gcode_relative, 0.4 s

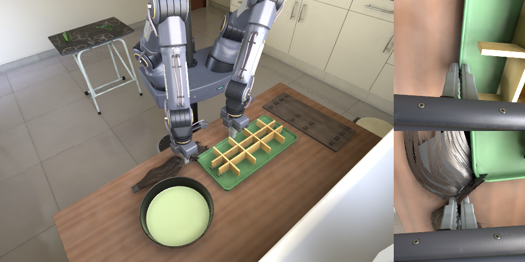R 425 -247 12, 0 0 -100, 99 13 0, 4. L 412 -25 19, 0 0 -100, 99 16 0, 3. Base. Camera 946 -443 748, -62 30 -72, 47 88 -4

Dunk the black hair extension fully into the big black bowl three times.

T1 G91 G1 X-11.8 Y3.8 Z7.3 A0.5 B0.3 C-13.9 S5.7
T2 G91 G1 X0.0 Y0.0 Z0.0 A0.0 B0.0 C0.0 S0.0
